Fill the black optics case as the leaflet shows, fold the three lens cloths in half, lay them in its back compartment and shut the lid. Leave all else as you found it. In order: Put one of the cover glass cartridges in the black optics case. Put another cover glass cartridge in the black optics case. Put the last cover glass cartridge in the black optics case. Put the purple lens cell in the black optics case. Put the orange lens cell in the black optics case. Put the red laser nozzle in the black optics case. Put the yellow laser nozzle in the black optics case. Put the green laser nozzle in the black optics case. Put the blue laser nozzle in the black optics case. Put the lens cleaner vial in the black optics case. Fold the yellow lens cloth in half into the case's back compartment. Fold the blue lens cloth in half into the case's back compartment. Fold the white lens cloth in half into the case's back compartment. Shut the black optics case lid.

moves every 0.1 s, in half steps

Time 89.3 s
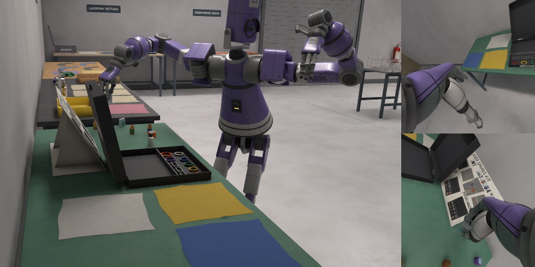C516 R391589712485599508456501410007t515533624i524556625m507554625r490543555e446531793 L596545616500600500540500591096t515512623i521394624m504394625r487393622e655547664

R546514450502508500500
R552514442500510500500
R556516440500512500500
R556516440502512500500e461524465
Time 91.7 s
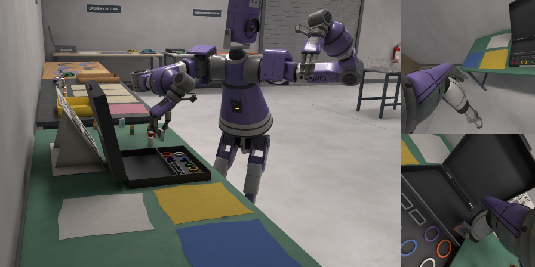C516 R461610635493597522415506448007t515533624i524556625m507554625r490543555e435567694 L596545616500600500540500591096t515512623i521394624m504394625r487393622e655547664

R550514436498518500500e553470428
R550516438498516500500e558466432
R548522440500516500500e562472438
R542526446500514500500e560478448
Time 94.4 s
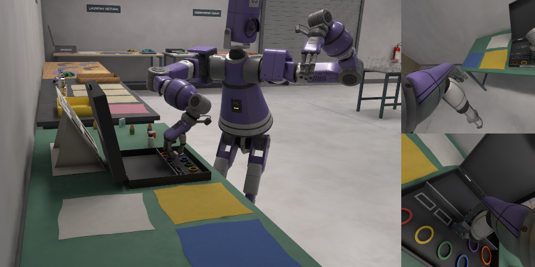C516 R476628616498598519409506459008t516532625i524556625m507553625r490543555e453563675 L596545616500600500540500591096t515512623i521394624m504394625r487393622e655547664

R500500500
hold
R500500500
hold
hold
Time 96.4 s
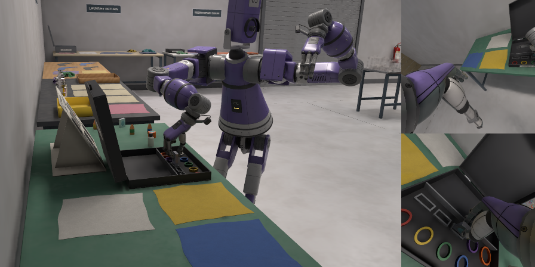C516 R476627616498598519409506459008t516532625i524556625m507553625r490543555e453563675 L596545616500600500540500591096t515512623i521394624m504394625r487393622e655547664

hold
hold
R500502500
R500504500
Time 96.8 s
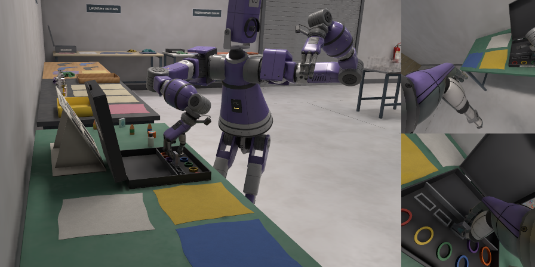C516 R476628616498598519409506459008t516532625i524556625m507553625r490543555e453563675 L596545616500600500540500591096t515512623i521394624m504394625r487393622e655547664

hold
R500504500
hold
R500504500
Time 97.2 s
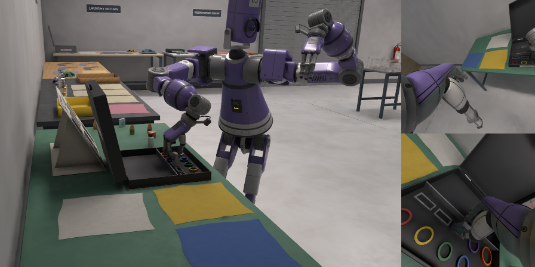C516 R475628616498598519409506459008t515532625i524556625m507553625r490543555e453563675 L596545616500600500540500591096t515512623i521394624m504394625r487393622e655547664

hold
hold
hold
hold
R500500500
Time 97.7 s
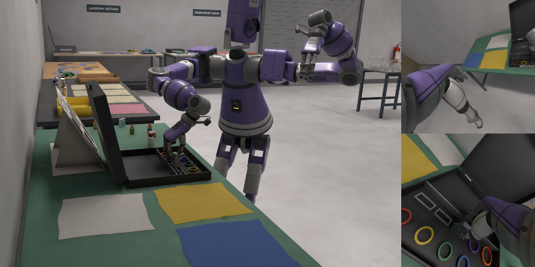C516 R475628616498598519409506459008t515532625i524556625m507553625r490543555e453563675 L596545616500600500540500591096t515512623i521394624m504394625r487393622e655547664

R500498500500498498500
R502498498
R500498498500500500500
R498496500
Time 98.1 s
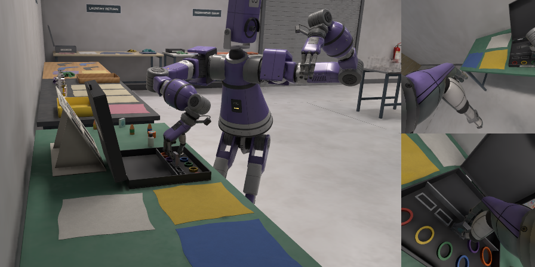C516 R476628616499598519409507458008t515532625i524556625m507553625r490543555e453563675 L596545616500600500540500591096t515512623i521394624m504394625r487393622e655547664

R496498500
hold
R500504500
R500504500
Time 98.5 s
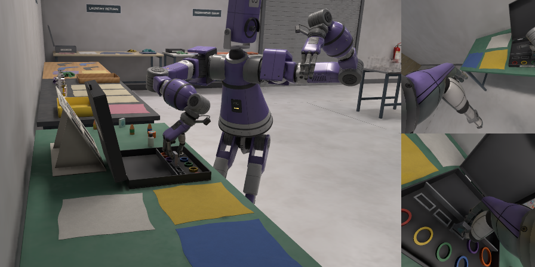C516 R475628616498598519409507458008t515532625i524556625m507553624r490543555e452563675 L596545616500600500540500591096t515512623i521394624m504394625r487393622e655547664

R500504500
hold
R500502502
R502500504
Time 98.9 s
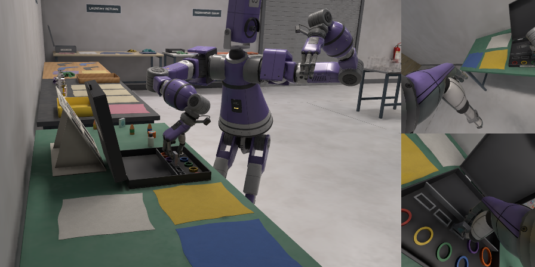C516 R475628616498598519409507458008t515532625i524556625m507553624r490543555e452563675 L596545616500600500540500591096t515512623i521394624m504394625r487393622e655547664

R500500504
R500498502
R502496500
R504498500
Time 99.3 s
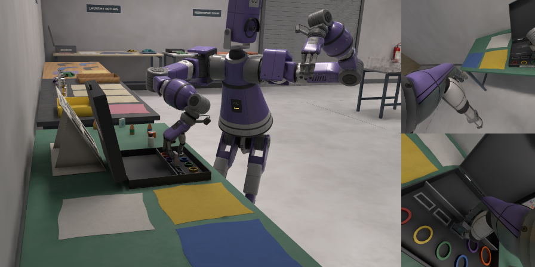C516 R475627617498598519409507458008t515532625i524556625m507553624r490543555e452563675 L596545616500600500540500591096t515512623i521394624m504394625r487393622e655547664

R502502500
hold
R500502500
R500502500
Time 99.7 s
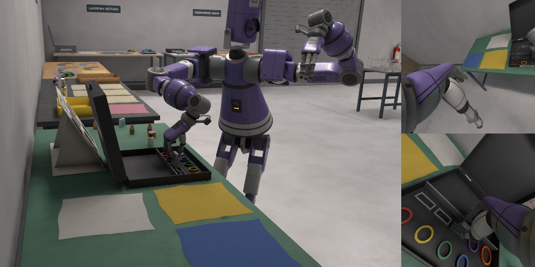C516 R476628617498598519409507458008t515532625i524556625m507553624r490543555e452563675 L596545616500600500540500591096t515512623i521394624m504394625r487393622e655547664

R500504500
R500504500
hold
R500502500t499515495m498492496
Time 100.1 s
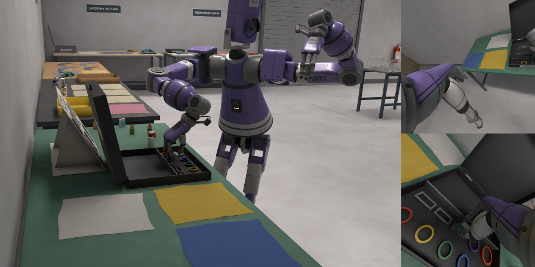C516 R476628617498598519409507458008t515532625i524556625m507553624r490543555e452564675 L596545616500600500540500591096t515512623i521394624m504394625r487393622e655547664

R500504500
hold
R500502500
R500502500
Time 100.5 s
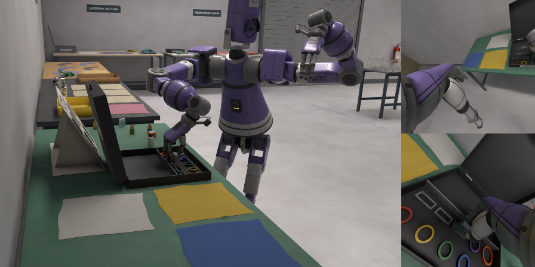C516 R476629616498598519409507458007t515533625i524556626m505554625r490543555e452564675 L596545616500600500540500591096t515512623i521394624m504394625r487393622e655547664

R500504500
R500504500
hold
R500502500
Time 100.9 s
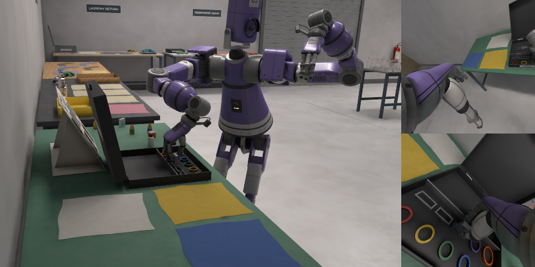C516 R476630616498598519409507458007t515533625i524556626m505554625r490543555e453564675 L596545616500600500540500591096t515512623i521394624m504394625r487393622e655547664

R500504500t499514495i499495498m500492496
hold
R500502500
R500504500
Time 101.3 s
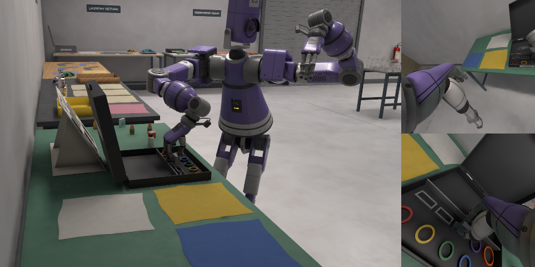C516 R476630616498598519409507458007t515532624i524556625m506554625r490543555e453565675 L596545616500600500540500591096t515512623i521394624m504394625r487393622e655547664

hold
R500504502
hold
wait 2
R500502500502500500500
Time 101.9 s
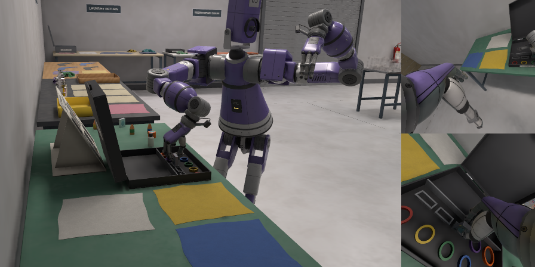C516 R476630616498598519409507458007t515533624i524556625m506554625r490543555e453565675 L596545616500600500540500591096t515512623i521394624m504394625r487393622e655547664

hold
R500500500500500500500
hold
hold
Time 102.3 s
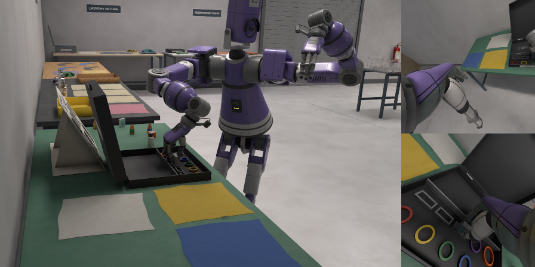C516 R476630616498598519409507458008t515532624i524556625m506554625r490543555e453565675 L596545616500600500540500591096t515512623i521394624m504394625r487393622e655547664

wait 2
Rt499511497i499497499m500493497
Rt500504499i500499500m500497499
Rt500499500i500501500m500501500
Rt500499500i500501500
Rt500498500i500502500m500502500
Rt500498500i500503500m500502500
Rt500495500i500506500m500507500r500500501
Rt500494500i500509500m500511500r500499505
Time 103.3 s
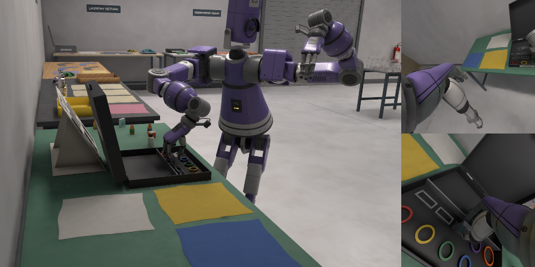C516 R476630616498598519409507458015t515529624i524560625m506558625r490543555e453565675 L596545616500600500540500591096t515512623i521394624m504394625r487393622e655547664

Rt500497500
Rr500499505
Rt500501500r500499505
Rr500499505
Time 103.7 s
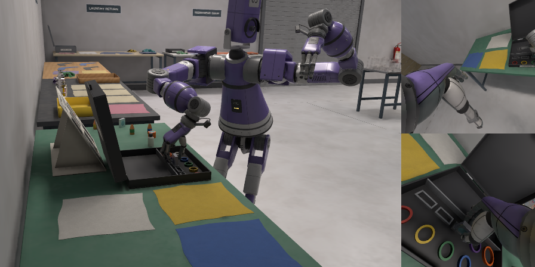C516 R476630616498598519409507458027t515525624i524567625m506567625r490542562e453565675 L596545616500600500540500591096t515512623i521394624m504394625r487393622e655547664

Rr500499504
R502500500
hold
hold
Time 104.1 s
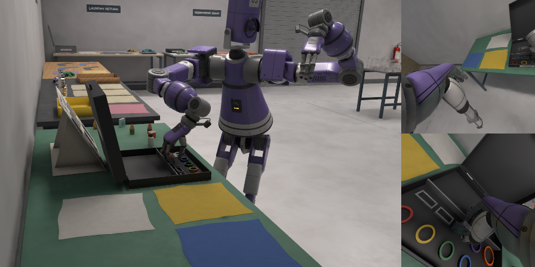C516 R476630616498598519409507458026t515526624i524567625m506567625r490541566e453565675 L596545616500600500540500591096t515512623i521394624m504394625r487393622e655547664

hold
R502500502
hold
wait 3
R500490500t500495500i500505500m500505500
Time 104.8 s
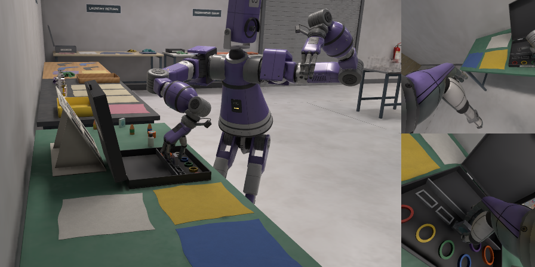C516 R476630617498598519409507458027t515526624i524567625m506567625r490541566e453565675 L596545616500600500540500591096t515512623i521394624m504394625r487393622e655547664

R500476500t500494500i500507500m500507500
R500460500t500494500
R498448502
R492444506498500500500
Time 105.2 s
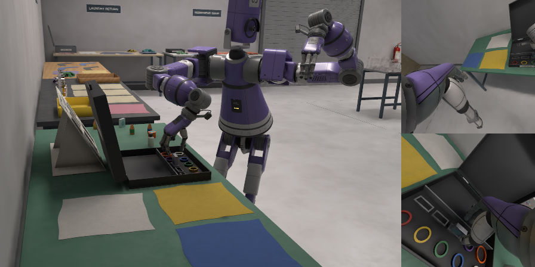C516 R476621617498598519409507458039t515520624i524574625m506574625r490541566e452561675 L596545616500600500540500591096t515512623i521394624m504394625r487393622e655547664

R485446515
R471456529496500500500e461464529
R458472544496500500500e451458542
R448482552496500498500e444466554
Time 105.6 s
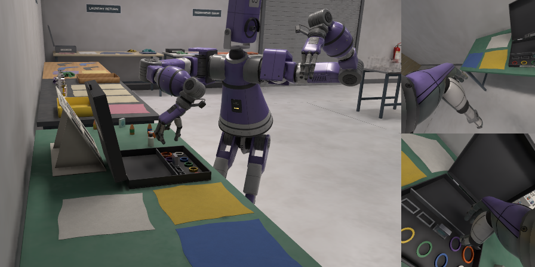C516 R469613624498599516409505458040t515520624i524574625m506574625r490541566e444554681 L596545616500600500540500591096t515512623i521394624m504394625r487393622e655547664

R444488556494500498500e442482562
R442492558494500498500e442492570
R444492558494500500500e449494572
R444490556494500500500
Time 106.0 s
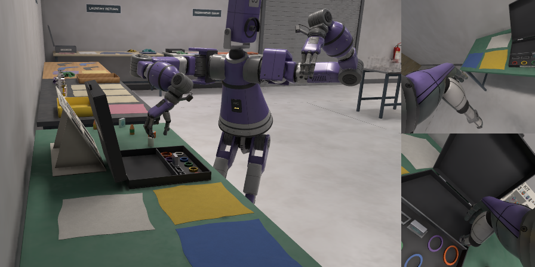C516 R457611636499599511410503457040t515520624i524574625m506574625r490541566e432551696 L596545616500600500540500591096t515512623i521394624m504394625r487393622e655547664

R442492558496500500500
R442490556494500498500
R442492558494500498500
R444492558494500500500
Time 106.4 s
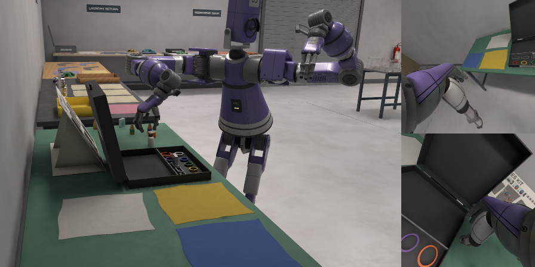C516 R444609648500600506410502457040t515520624i524574625m506574625r490541566e423551714 L596545616500600500540500591096t515512623i521394624m504394625r487393622e655547664

R444492558494502500500e477496591
R444492558494502500500e481500597
R442492558494500498500
R440494558496502500500
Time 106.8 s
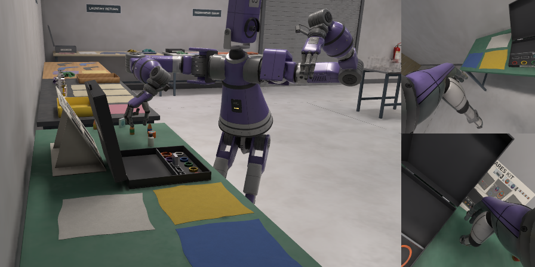C516 R432607660500600501409501458040t515520624i524574625m506574625r490541566e420552734 L596545616500600500540500591096t515512623i521394624m504394625r487393622e655547664

R440496556
R442500554498504500500
R442502554498504500500
R440502556498506500500
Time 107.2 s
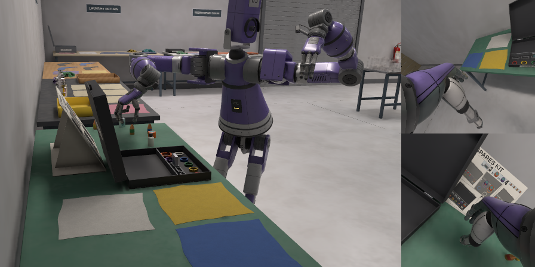C516 R420607672500600500408500460040t515520624i524574625m506574625r490541566e421553752 L596545616500600500540500591096t515512623i521394624m504394625r487393622e655547664

R440502554500506500500
R440504554500506500500
R440504554500506500500
R440504554500506500500
